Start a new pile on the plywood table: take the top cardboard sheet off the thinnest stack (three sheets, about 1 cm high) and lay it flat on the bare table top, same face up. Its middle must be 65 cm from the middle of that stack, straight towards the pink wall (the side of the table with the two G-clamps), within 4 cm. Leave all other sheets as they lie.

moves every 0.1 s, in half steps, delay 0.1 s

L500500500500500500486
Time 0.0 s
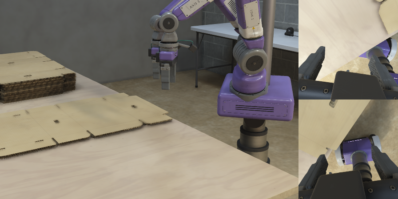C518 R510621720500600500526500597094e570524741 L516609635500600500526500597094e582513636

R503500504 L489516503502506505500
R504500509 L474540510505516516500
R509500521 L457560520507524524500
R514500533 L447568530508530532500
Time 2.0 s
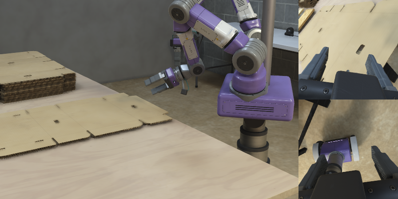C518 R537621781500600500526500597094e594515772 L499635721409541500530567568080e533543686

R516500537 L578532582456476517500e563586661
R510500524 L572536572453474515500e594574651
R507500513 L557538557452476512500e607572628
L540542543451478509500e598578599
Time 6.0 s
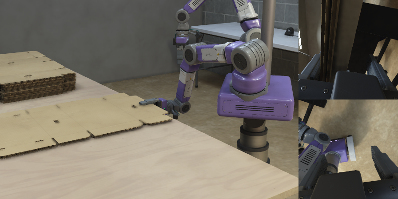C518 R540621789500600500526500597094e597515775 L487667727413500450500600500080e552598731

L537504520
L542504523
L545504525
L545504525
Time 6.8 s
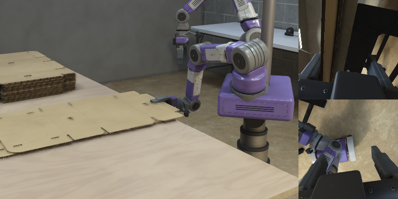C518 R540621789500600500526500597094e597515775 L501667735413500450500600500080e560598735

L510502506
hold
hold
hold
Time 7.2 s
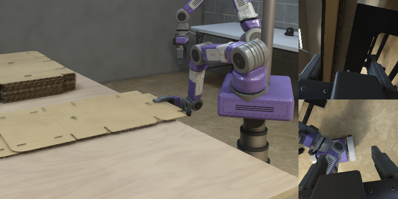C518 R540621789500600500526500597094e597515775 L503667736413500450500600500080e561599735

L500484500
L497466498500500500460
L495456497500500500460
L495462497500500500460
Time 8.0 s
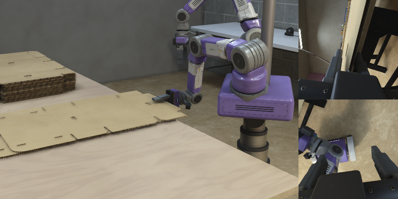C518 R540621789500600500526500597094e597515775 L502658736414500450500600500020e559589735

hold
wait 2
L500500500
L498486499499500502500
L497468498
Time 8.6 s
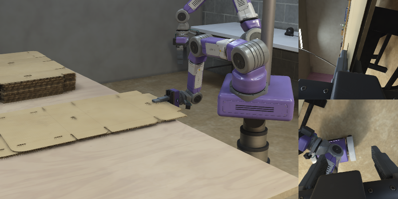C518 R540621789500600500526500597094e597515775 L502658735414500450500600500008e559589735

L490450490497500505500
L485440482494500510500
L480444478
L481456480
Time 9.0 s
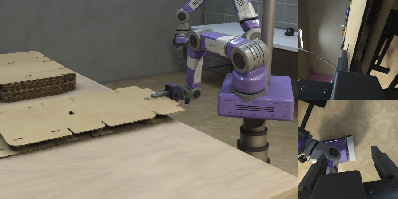C518 R540621789500600500526500597094e597515775 L501651734413500450500600500008e558581734

L487476486
L496490495
hold
L500498500497500505500
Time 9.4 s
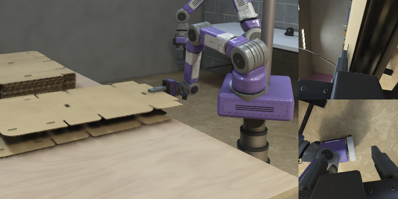C518 R540621789500600500526500597094e597515775 L498644731414498450498600499008e556575733

hold
L499496497
L491484488
L479470477
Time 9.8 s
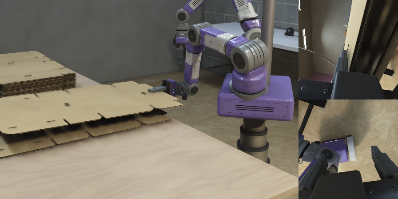C518 R540621789500600500526500597094e597515775 L498643730413497450497600499008e557576733

L465456460
L456450448497496505500
L448448434497494505500
L441450426497492505500
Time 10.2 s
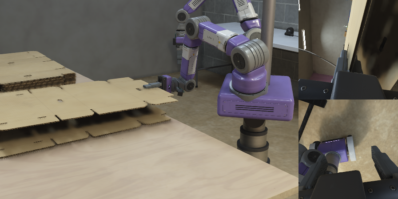C518 R540621789500600500526500597094e597515775 L491636723413497450497600499008e553567728

L436456418498492503500
L438460415498492503500
L439464413498492503500
L440470411497490505500
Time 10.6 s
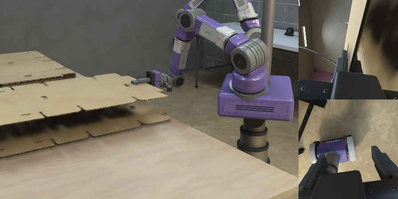C518 R540621789500600500526500597094e597515775 L479627708415497447497600498008e546558719

L441474410497490505500
L443476409498490503500
L448478404498492503500
L452480402498492503500
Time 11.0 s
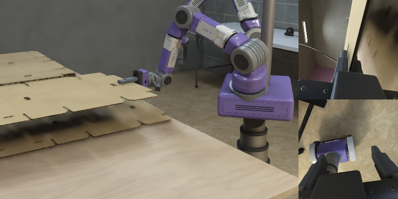C518 R540621789500600500526500597094e597515775 L465621687419497441497600498008e539554709

L455482399
L458482399497494505500
L467486395495496504500
L477486393496498503500
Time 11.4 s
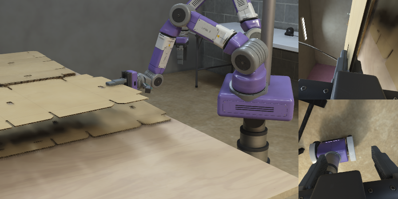C518 R540621789500600500526500597094e597515775 L455617666421497439497600498008e533552698

L487488392498502503500
L496488392498504503500
L508488392496506503500e487486438
L518490393496508503500
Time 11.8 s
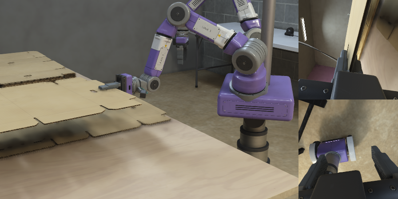C518 R540621789500600500526500597094e597515775 L451615643419496442497600498008e529550687

L531492396498508503500
L539494401498508503500
L551494405498508503500
L560496410498508503500
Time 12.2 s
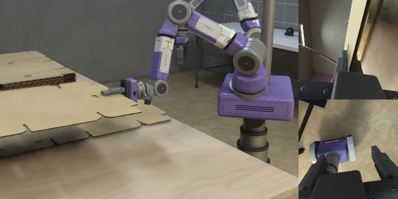C518 R540621789500600500526500597094e597515775 L457614621414497450497600498008e527547673

L567500416498506503500
L575502423498506503500e497508432
L584504432498506503500e498512430
L591506439498502503500e496520441
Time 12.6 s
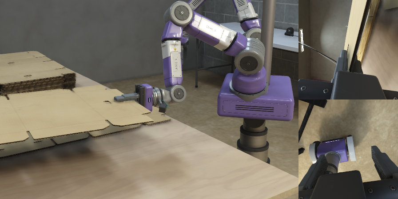C518 R540621789500600500526500597094e597515775 L468614605410496456497600499008e526548659

L596510451498500503500e492532449
L599512462e492534449
L604514469499496502500e494540449
L605518476499494502500e499538440
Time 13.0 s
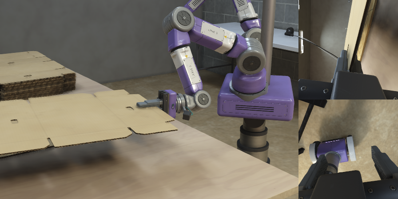C518 R540621789500600500526500597094e597515775 L491616592408496461496600499008e526553647

L588520485499492502500e531506403
L567516491e580468361
L554506494498494503500e602460362
L553502495e603478381
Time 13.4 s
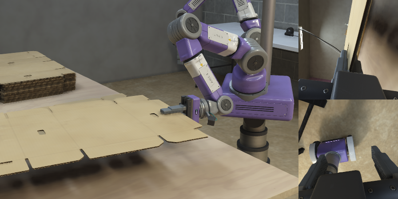C518 R540621789500600500526500597094e597515775 L508620589409497458497600499008e533555626

L557508500496496503500e602498395
L566512500496494503500e607510402
L572516502498492503500e609522412
L582520505498492503500e617534418
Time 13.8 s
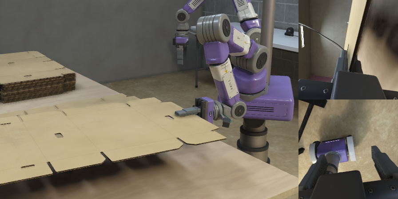C518 R540621789500600500526500597094e597515775 L523623588411497455498600499008e555553603

L590524507498492503500e621542428
Re497496501 L598528509498492503500e627550440
L601532513498492503500e624556450
Re496496500 L602536514498492503500e626558467
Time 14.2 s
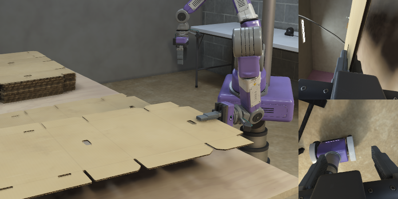C518 R540621789500600500526500597094e598515775 L542628590413497451497600499008e581562589

L601542515498494503500e632560482
Re496494500 L599546516496494503500e624554496
L593552518e598560502
Re495492502 L583548516499496502500e569554504
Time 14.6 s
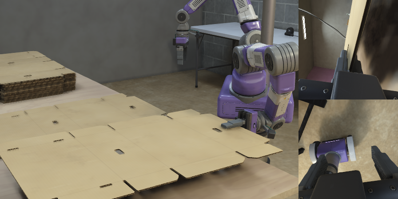C518 R541621789500600500526500597094e598516775 L564637593414496448497600498008e607575585

L571552517e549554507
Re493488501 L557542513499498502500e537542507
L543544513500498500500e531544506
Re493488501 L529532509e521526507
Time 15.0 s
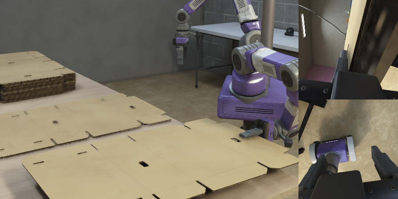C518 R541621789500600500526500597094e598516775 L579647596415497447497600499008e620587586

L520532509e515526506
Re504506500 L510516506e508514502
Le502500501
L500502500498502503500
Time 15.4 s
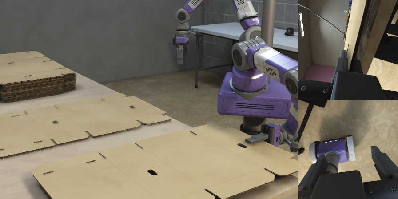C518 R540620789500600500526500597094e596514775 L584653598415498447499600499008e623592587

hold
hold
L499510502498502503500
L499520502499504502500
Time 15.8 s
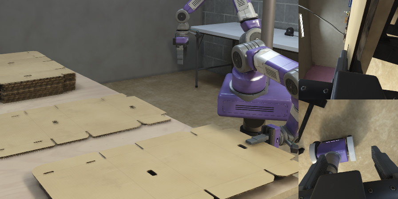C518 R540621789500600500526500597094e597515775 L584653598415498448499600499008e623593587

L500526500
L500524500500502500500
L500518500
L500514500500500500538
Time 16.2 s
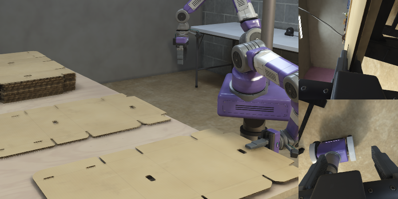C518 R540621789500600500526500597094e597515775 L584658598414500450500600500008e623596587

hold
hold
hold
hold
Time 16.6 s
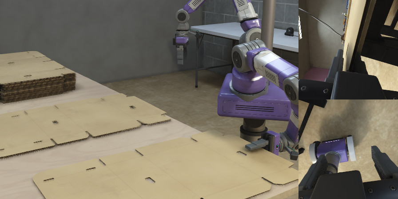C518 R540621789500600500526500597094e597515775 L584660598414500450500600500029e623598588

hold
L500504500
L500516500
L500526500
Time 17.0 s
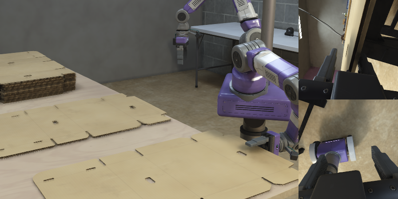C518 R540621789500600500526500597094e597515775 L584660598414500450500600500046e623598588

L500524500
L497518498
L484510491
L470506483
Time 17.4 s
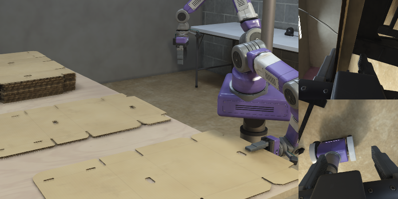C518 R540621789500600500526500597094e597515775 L584665598414499450499600500047e623602588

L453504474
L442504468
L441504467
L447504468
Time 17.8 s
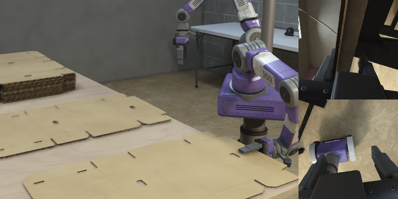C518 R540621789500600500526500597094e597515775 L577665594414500449500600500048e618600586

L457504474
L469504482
L483496490
L493490496
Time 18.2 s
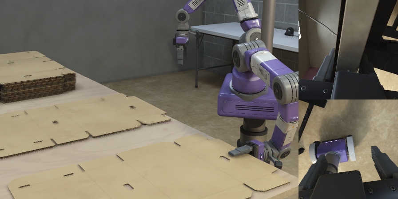C518 R540621789500600500526500597094e597515775 L567665588414500450500600500047e613598585

hold
hold
L500498500
hold
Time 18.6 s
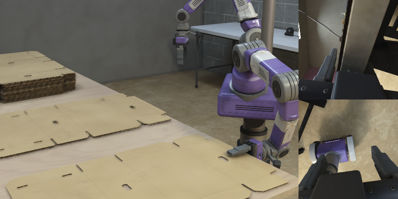C518 R540621789500600500526500597094e597515775 L566663588414500450500600500046e612596585

L503500502500500500524
L523500513
L547498526
L566498537
L571498542
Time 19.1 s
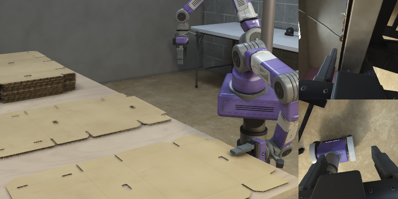C518 R540621789500600500526500597094e597515775 L569663589414500450500600500046e615597585

L562494537
L546488528
L528474516
L512456507
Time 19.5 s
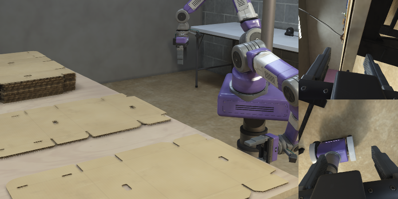C518 R540621789500600500526500597094e597515775 L584662598414500450500600500070e623599588

L502434501
L495416497
L491408495
L488410493
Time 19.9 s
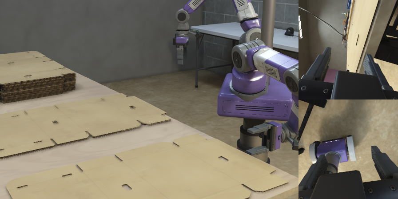C518 R540621789500600500526500597094e597515775 L585649599414500449500600500070e623588587

L490420494
L491436495
L495464497
hold
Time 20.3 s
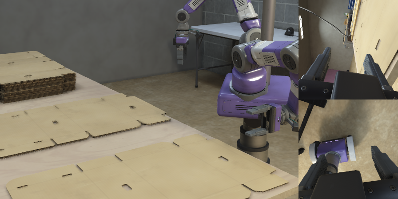C518 R540621789500600500526500597094e597515775 L583632597414500450500600500070e619570588

hold
hold
hold
hold
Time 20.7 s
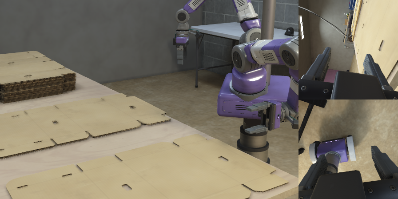C518 R540621789500600500526500597094e597515775 L583630597414500450500600500070e618568588

hold
hold
hold
hold
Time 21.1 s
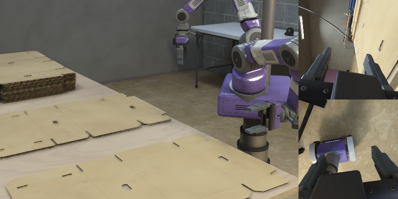C518 R540621789500600500526500597094e597515775 L583630597414500450500600500070e618568588

hold
hold
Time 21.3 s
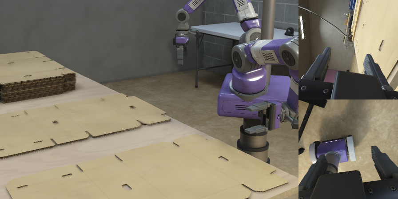C518 R540621789500600500526500597094e597515775 L583630597414500450500600500070e618568588

hold
hold
hold
hold
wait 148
done
